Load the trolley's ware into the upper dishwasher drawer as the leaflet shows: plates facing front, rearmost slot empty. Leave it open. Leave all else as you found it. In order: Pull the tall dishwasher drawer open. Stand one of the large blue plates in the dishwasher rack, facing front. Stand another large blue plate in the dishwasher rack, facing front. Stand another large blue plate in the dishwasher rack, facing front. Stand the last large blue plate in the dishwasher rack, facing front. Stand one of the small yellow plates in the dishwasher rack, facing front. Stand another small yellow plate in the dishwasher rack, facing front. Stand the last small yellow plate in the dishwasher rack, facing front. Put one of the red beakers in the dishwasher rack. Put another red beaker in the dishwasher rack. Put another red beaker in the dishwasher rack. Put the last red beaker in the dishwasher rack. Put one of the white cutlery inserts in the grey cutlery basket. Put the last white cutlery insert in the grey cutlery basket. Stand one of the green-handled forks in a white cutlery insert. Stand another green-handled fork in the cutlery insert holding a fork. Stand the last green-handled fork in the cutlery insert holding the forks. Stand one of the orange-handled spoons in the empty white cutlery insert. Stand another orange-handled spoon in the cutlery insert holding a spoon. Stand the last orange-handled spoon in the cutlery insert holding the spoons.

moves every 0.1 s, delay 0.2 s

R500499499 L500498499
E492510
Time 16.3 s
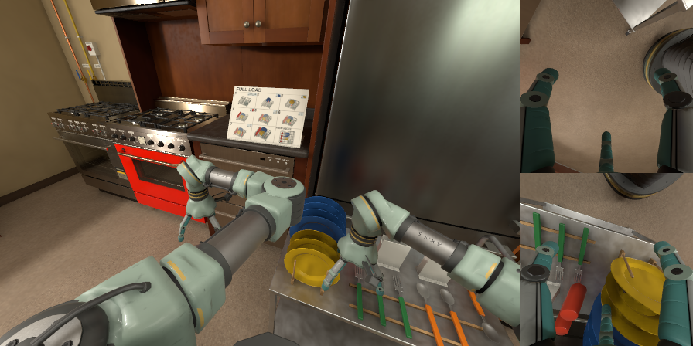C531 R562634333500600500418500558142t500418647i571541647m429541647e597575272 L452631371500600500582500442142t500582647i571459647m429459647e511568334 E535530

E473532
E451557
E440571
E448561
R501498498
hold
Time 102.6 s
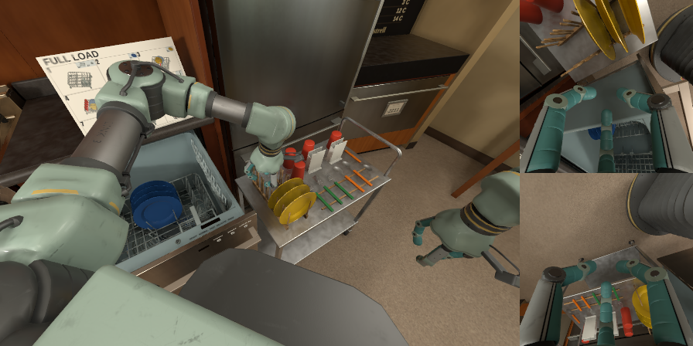C549 R599620293500600500406500534033t500475646i522512646m479512647e639561235 L504623354489598518550521416036t500526646i523487647m477487647e443545342 E520548

L556506493e557514493
L546503494
L529503496
L514500498
L503498500
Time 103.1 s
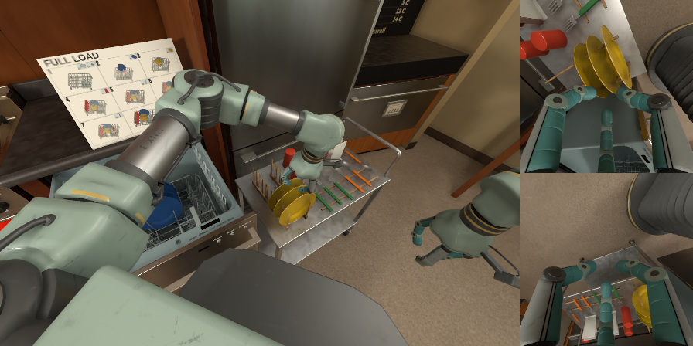C549 R599620293500600500406500534033t500475646i522512646m479512647e639561235 L531626351489598518550521416036t500526646i523487647m477487647e469549341 E520548

L499499499
hold
hold
L499501499
L499513499
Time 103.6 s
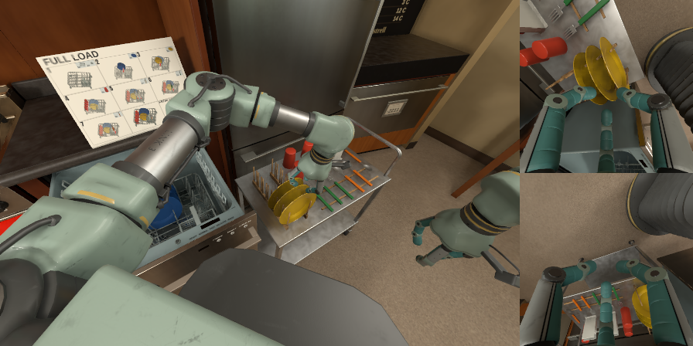C549 R599620293500600500406500534033t500475646i522512646m479512647e639561235 L535626351490598518550521416036t500526646i523487647m477487647e473549340 E520548

L499526500t500497500i496502500m504502500
L499535500t500496500i495502500m505502500
L499535500t500496500i495502500
L499530499t500496500i496502500m504502500
L499523499t500497499i495503498m504503498
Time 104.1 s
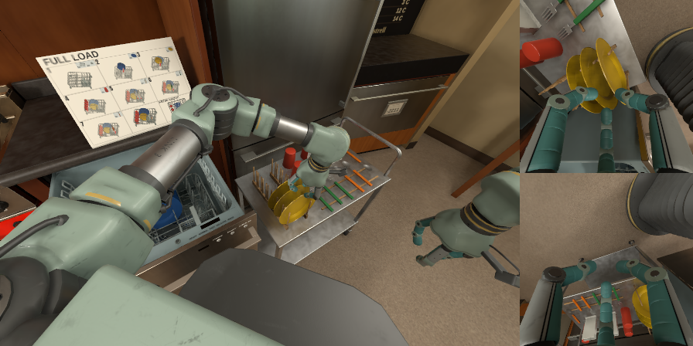C549 R599620293500600500406500534033t500475646i522512646m479512647e639561235 L535636351490598518550520416029t500523646i519489647m481489647e474555339 E520548

L500514498t500498500i497502500m503502500
L500506496t500496500i496503500m504502500
Lt500497501
Lt500496500m503502500
Lt500498499i496502498m503502498
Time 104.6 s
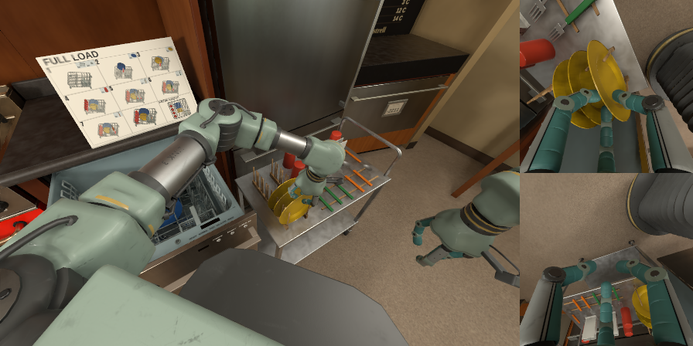C549 R599620293500600500406500534033t500475646i522512646m479512647e639561235 L535644350490598518550521416018t500518646i514492647m486492646e475562339 E520548

Lt500494497i491505495m509505495
Lt500496500i496502500m503502500
Lt500498501m501500502
Lt500501500i502499501m498499501
L499499499t500497497i495504496m505504496
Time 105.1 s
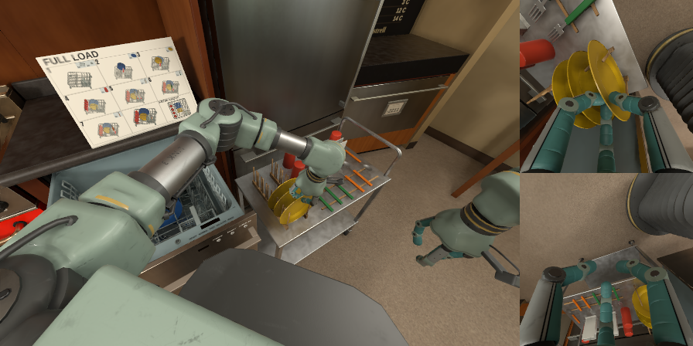C549 R599620293500600500406500534033t500475646i522512646m479512647e639561235 L535644350490598518550521416005t500513646i508495645m492495645e475562339 E520548

Lt500492495i489507491m511507492
L499497499t500490495i488507492m511507492
L499488499i490506494m510506494
L499477499i490506494
L499464500
L499455499t500491496m510506494
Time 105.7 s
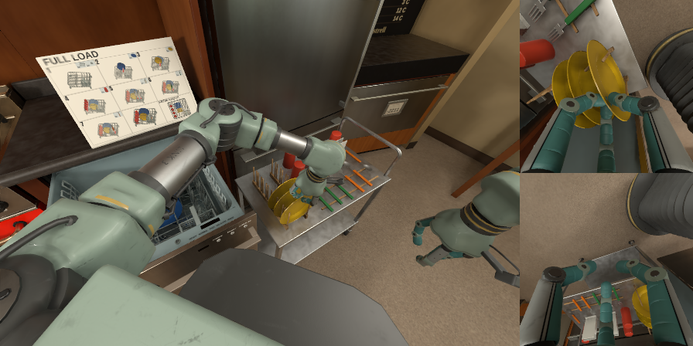C549 R599620293500600500406500534033t500475646i522512646m479512647e639561235 L535643350490598518550520416001t500512644i506496643m494496643e475561338 E520548

L499445499
L498441499e497464500
L498446499i489507493
L498458499t500490495
L499475499m511506493
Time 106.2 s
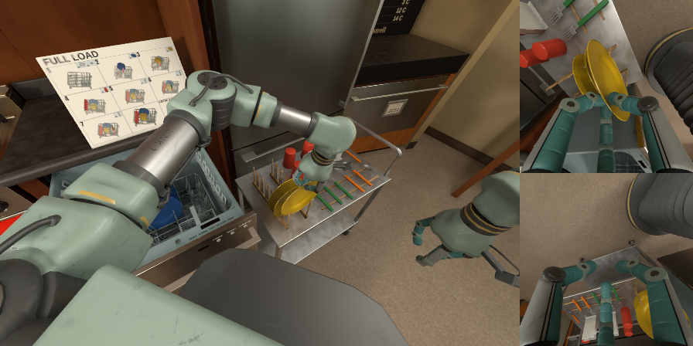C549 R599620293500600500406500534033t500475646i522512646m479512647e639561235 L535624350490598518550521416001t500511645i506496644m494496644e473547339 E520548

L499488499
hold
hold
L489487494
L479474488
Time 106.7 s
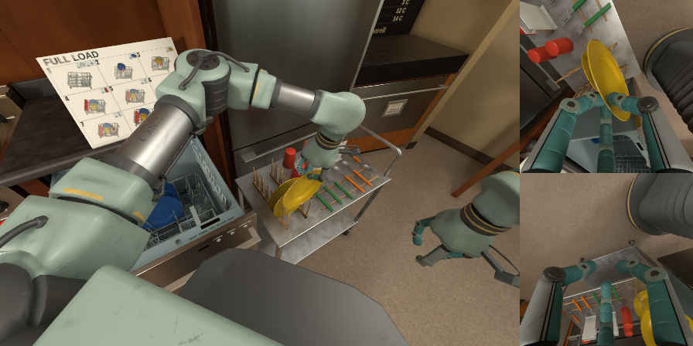C549 R599620293500600500406500534033t500475646i522512646m479512647e639561235 L535613350490598518550521416001t500511645i506496644m494496644e472540339 E520548

L469460483
L463455480500501500500
L458455480
L452459483e456461492
L446468488e450467491
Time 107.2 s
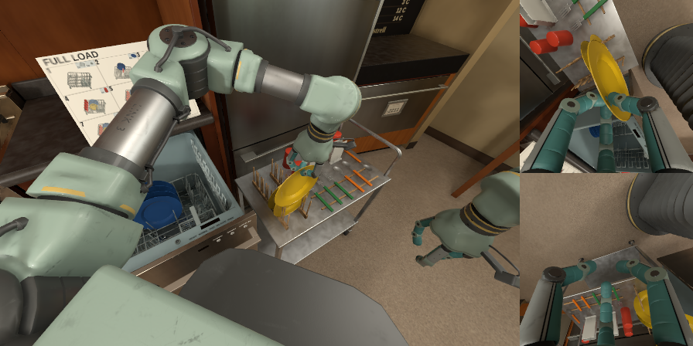C549 R599620293500600500406500534033t500475646i522512646m479512647e639561235 L527602345490598518550521416001t500511645i506496644m494496644e463529339 E520548

L441475493500500501500
L438485498501500501500
L436491501502500501500
L435496504502500502500e439505490
L436496505502500502500e439509488
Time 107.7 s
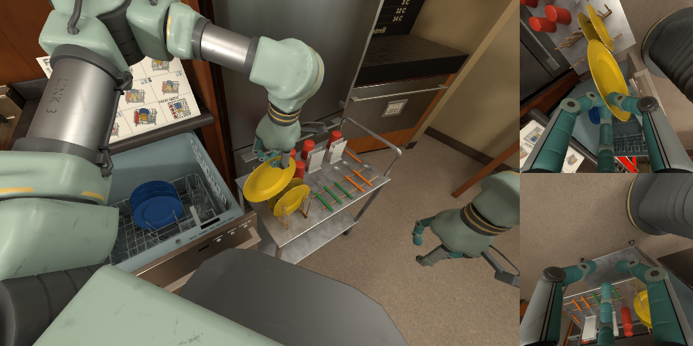C549 R599620293500600500406499534033t500475646i522512646m479512647e639561235 L503588340490598519549521415001t500511645i506496644m494496644e440515335 E520548

L436497505502500502500e439513485
L436497504502500502500t500491496
L436500504502500502500
L436504505502500502500m511507493
L437508506
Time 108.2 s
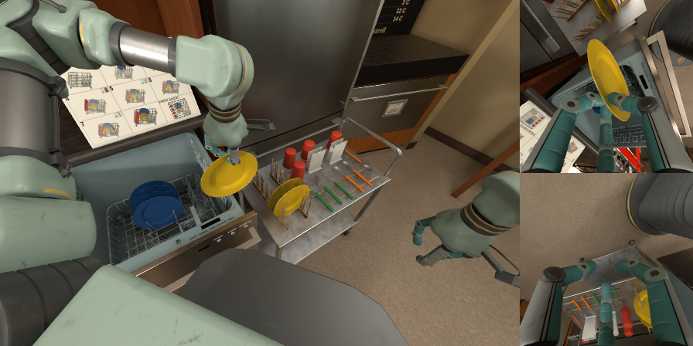C549 R599620293500600500406500534033t500475646i522512646m479512647e639561235 L475587342489597522548525416001t500511645i506496644m494496644e412519328 E520548

L438512506502500501500t500490495
L440517506
L442521506e455541466
L443525507e462543466
L444528507
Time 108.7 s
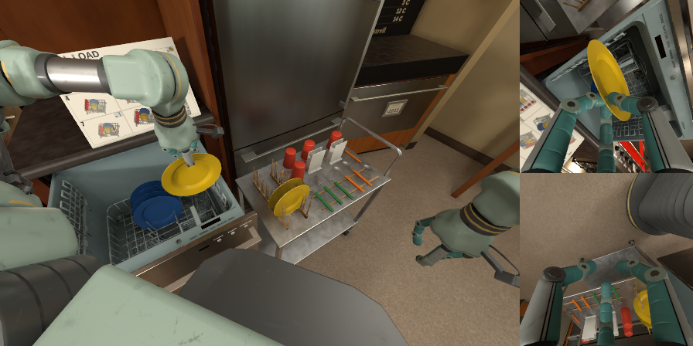C549 R599620293500600500406500534033t500475646i522512646m479512647e640561235 L447592346487596525548528417001t500511645i506496644m494496644e386531314 E520548

L445529507i488507493
L446530507
L446530507
L446531507
L448532507
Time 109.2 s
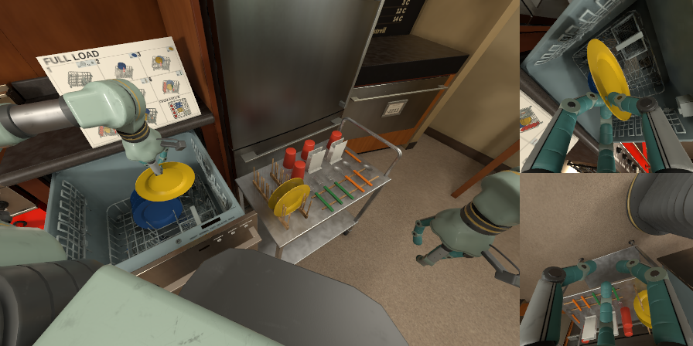C549 R599620293500600500406500534033t500475646i522512646m479512647e640561235 L422605349487596525548528417001t500511645i505496644m494496644e370548297 E520548

L450535506
L456539505
L463543504
L474546503
L483548502
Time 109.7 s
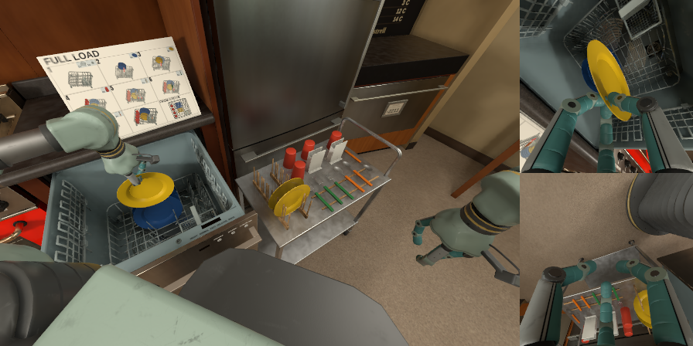C549 R599620293500600500406500534033t500475646i522512646m479512647e640561235 L399621353487596525548528417001t500511645i505496644m494496644e364556283 E520548

L491549501
L496550499
L499550499
L500550498
L500550500499500499500
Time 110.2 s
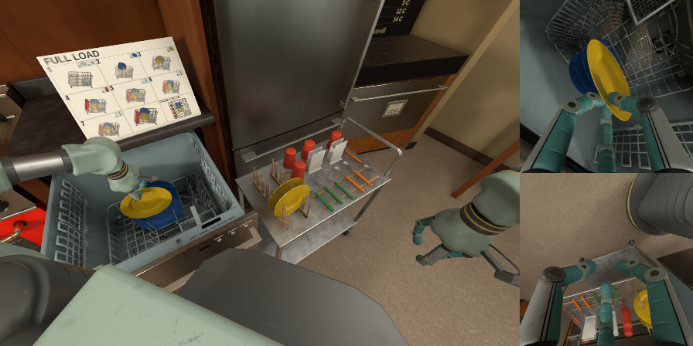C549 R599620293500600500406500534033t500475646i522512646m479512647e640561235 L391643354487596525547528417001t500511645i505496644m494496644e365556286 E520548

L500550501497500498500e519513532
L499548503496500497500e520518532
L498544504495500497500e519521527
L498533503496500497500e516518521
L499522502497500498500
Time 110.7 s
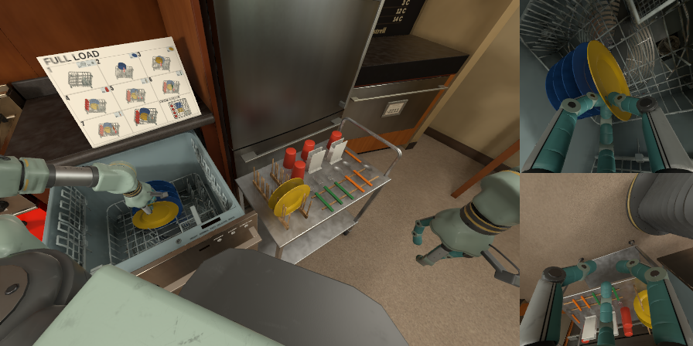C549 R599620293500600500406500534033t500475646i522512646m479512647e640561235 L390667355489597522548524416001t500511645i505496644m494496644e371560299 E520548

L500513500
L501510499
L500506498
hold
hold
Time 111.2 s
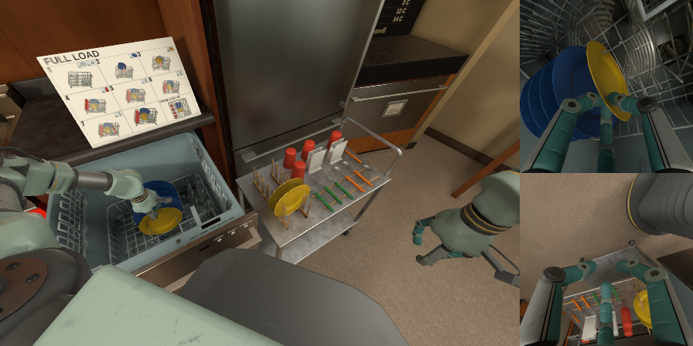C549 R599620293500600500406500534033t500475646i522512646m479512647e640561235 L390679356491598517548519415001t500511645i505496644m494496644e377566305 E520548

hold
L500499499t500495498i494504497m506504497
Lt500501500i499500500m501500500
Lt500502500i501499500m499499500
Lt500503500i502499500m498499500
Lt500503499i503498499m497498499
Lt500505500i507496500m494497500
